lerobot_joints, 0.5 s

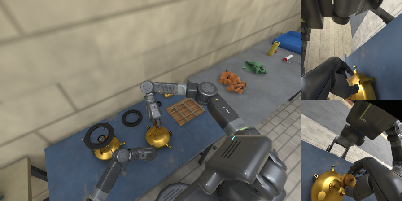R joints 96 14 -92 64 130 -107 -110, 439 -54 231, 0 0 -100, -97 25 0, 33, tips 14 22 124, 24 69 125, 7 71 125, -10 43 56, -22 42 51. L joints 46 48 -62 112 108 -55 -115, 358 46 94, 40 -58 -71, 79 61 -6, 15, tips 15 -26 125, 15 -68 125, 7 -43 74, -10 -40 66, -22 -39 60. Torso joints 361. Base. Camera 39 205 939, 59 -33 -74, -54 -84 -5
{"right_j1.pos": 96.2, "right_j2.pos": 14.3, "right_j3.pos": -92.3, "right_j4.pos": 64.0, "right_j5.pos": 130.1, "right_j6.pos": -106.5, "right_j7.pos": -110.0, "right_grip.pos": 35, "right_thumb_x.pos": 14.1, "right_thumb_y.pos": 22.2, "right_thumb_z.pos": 124.3, "right_index_x.pos": 23.8, "right_index_y.pos": 69.5, "right_index_z.pos": 125.3, "right_middle_x.pos": 6.7, "right_middle_y.pos": 71.3, "right_middle_z.pos": 125.2, "right_ring_x.pos": -10.1, "right_ring_y.pos": 42.9, "right_ring_z.pos": 55.7, "right_little_x.pos": -22.0, "right_little_y.pos": 41.6, "right_little_z.pos": 50.6, "left_j1.pos": 46.4, "left_j2.pos": 48.4, "left_j3.pos": -62.5, "left_j4.pos": 112.1, "left_j5.pos": 108.4, "left_j6.pos": -54.8, "left_j7.pos": -115.0, "left_grip.pos": 15, "left_thumb_x.pos": 15.2, "left_thumb_y.pos": -25.8, "left_thumb_z.pos": 124.7, "left_index_x.pos": 15.1, "left_index_y.pos": -67.5, "left_index_z.pos": 125.3, "left_middle_x.pos": 6.6, "left_middle_y.pos": -43.3, "left_middle_z.pos": 73.7, "left_ring_x.pos": -9.8, "left_ring_y.pos": -39.9, "left_ring_z.pos": 65.6, "left_little_x.pos": -21.6, "left_little_y.pos": -39.2, "left_little_z.pos": 59.7, "t1.pos": 361.1, "forward.pos": 0.0, "left.pos": 0.0, "turn_left.pos": 0.0}

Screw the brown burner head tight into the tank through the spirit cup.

{"right_j1.pos": 93.2, "right_j2.pos": 14.5, "right_j3.pos": -92.6, "right_j4.pos": 64.6, "right_j5.pos": 127.6, "right_j6.pos": -104.4, "right_j7.pos": -111.1, "right_grip.pos": 19, "right_thumb_x.pos": 16.1, "right_thumb_y.pos": 38.2, "right_thumb_z.pos": 121.3, "right_index_x.pos": 22.7, "right_index_y.pos": 61.8, "right_index_z.pos": 123.4, "right_middle_x.pos": 6.6, "right_middle_y.pos": 63.4, "right_middle_z.pos": 123.0, "right_ring_x.pos": -10.3, "right_ring_y.pos": 43.1, "right_ring_z.pos": 55.5, "right_little_x.pos": -21.5, "right_little_y.pos": 41.6, "right_little_z.pos": 50.5, "left_j1.pos": 46.4, "left_j2.pos": 48.4, "left_j3.pos": -62.5, "left_j4.pos": 112.1, "left_j5.pos": 108.4, "left_j6.pos": -54.8, "left_j7.pos": -115.0, "left_grip.pos": 16, "left_thumb_x.pos": 14.5, "left_thumb_y.pos": -26.5, "left_thumb_z.pos": 124.8, "left_index_x.pos": 14.8, "left_index_y.pos": -67.2, "left_index_z.pos": 125.2, "left_middle_x.pos": 6.6, "left_middle_y.pos": -43.4, "left_middle_z.pos": 74.0, "left_ring_x.pos": -9.8, "left_ring_y.pos": -40.0, "left_ring_z.pos": 65.1, "left_little_x.pos": -21.4, "left_little_y.pos": -39.2, "left_little_z.pos": 59.7, "t1.pos": 361.1, "forward.pos": 0.0, "left.pos": -0.1, "turn_left.pos": 0.0}
